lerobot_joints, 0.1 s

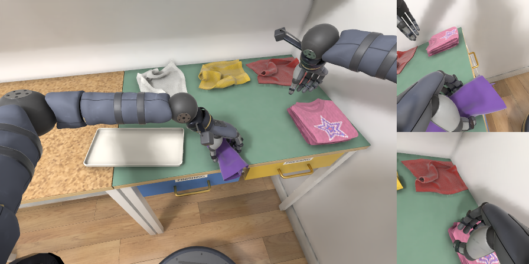R joints 99 40 -106 83 -116 76 -90, 663 -271 932, -1 8 -100, 76 -64 -6, 21, tips 15 29 124, 21 65 125, 4 65 126, -13 65 121, -28 67 110. L joints 76 29 -94 105 78 -43 17, 440 -51 840, -20 -12 -97, -45 89 -1, 53, tips 16 -13 124, 21 -81 125, 4 -81 125, -13 -79 122, -28 -77 109. Torso joints 643. Base. Head 5 52. Camera 125 6 1348, 61 5 -79, 9 -100 0
{"right_j1.pos": 98.9, "right_j2.pos": 39.5, "right_j3.pos": -106.0, "right_j4.pos": 83.1, "right_j5.pos": -115.9, "right_j6.pos": 75.6, "right_j7.pos": -89.7, "right_grip.pos": 22, "right_thumb_x.pos": 15.0, "right_thumb_y.pos": 28.9, "right_thumb_z.pos": 124.3, "right_index_x.pos": 20.9, "right_index_y.pos": 64.6, "right_index_z.pos": 125.4, "right_middle_x.pos": 4.2, "right_middle_y.pos": 64.6, "right_middle_z.pos": 125.6, "right_ring_x.pos": -12.5, "right_ring_y.pos": 64.7, "right_ring_z.pos": 121.3, "right_little_x.pos": -27.8, "right_little_y.pos": 66.9, "right_little_z.pos": 109.5, "left_j1.pos": 75.8, "left_j2.pos": 28.9, "left_j3.pos": -94.0, "left_j4.pos": 104.7, "left_j5.pos": 78.0, "left_j6.pos": -43.1, "left_j7.pos": 16.8, "left_grip.pos": 55, "left_thumb_x.pos": 16.0, "left_thumb_y.pos": -12.7, "left_thumb_z.pos": 124.5, "left_index_x.pos": 20.7, "left_index_y.pos": -80.6, "left_index_z.pos": 125.1, "left_middle_x.pos": 3.7, "left_middle_y.pos": -80.7, "left_middle_z.pos": 125.0, "left_ring_x.pos": -12.7, "left_ring_y.pos": -79.5, "left_ring_z.pos": 121.6, "left_little_x.pos": -27.6, "left_little_y.pos": -77.0, "left_little_z.pos": 108.9, "t1.pos": 643.2, "forward.pos": 0.0, "left.pos": 0.0, "turn_left.pos": 0.0, "pan.pos": 4.9, "tilt.pos": 51.9}

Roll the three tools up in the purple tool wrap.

{"right_j1.pos": 98.9, "right_j2.pos": 39.5, "right_j3.pos": -106.0, "right_j4.pos": 83.1, "right_j5.pos": -116.0, "right_j6.pos": 75.6, "right_j7.pos": -89.6, "right_grip.pos": 21, "right_thumb_x.pos": 15.0, "right_thumb_y.pos": 29.0, "right_thumb_z.pos": 124.3, "right_index_x.pos": 20.9, "right_index_y.pos": 64.6, "right_index_z.pos": 125.4, "right_middle_x.pos": 4.1, "right_middle_y.pos": 65.1, "right_middle_z.pos": 125.4, "right_ring_x.pos": -12.5, "right_ring_y.pos": 65.3, "right_ring_z.pos": 121.3, "right_little_x.pos": -27.9, "right_little_y.pos": 66.3, "right_little_z.pos": 109.5, "left_j1.pos": 75.6, "left_j2.pos": 30.2, "left_j3.pos": -93.2, "left_j4.pos": 103.7, "left_j5.pos": 86.5, "left_j6.pos": -44.3, "left_j7.pos": 4.7, "left_grip.pos": 40, "left_thumb_x.pos": 15.8, "left_thumb_y.pos": -31.7, "left_thumb_z.pos": 122.3, "left_index_x.pos": 20.7, "left_index_y.pos": -71.2, "left_index_z.pos": 124.1, "left_middle_x.pos": 4.0, "left_middle_y.pos": -75.3, "left_middle_z.pos": 123.9, "left_ring_x.pos": -12.6, "left_ring_y.pos": -77.4, "left_ring_z.pos": 121.4, "left_little_x.pos": -27.6, "left_little_y.pos": -76.6, "left_little_z.pos": 108.9, "t1.pos": 643.2, "forward.pos": -0.1, "left.pos": 0.0, "turn_left.pos": 0.0, "pan.pos": 4.9, "tilt.pos": 51.9}
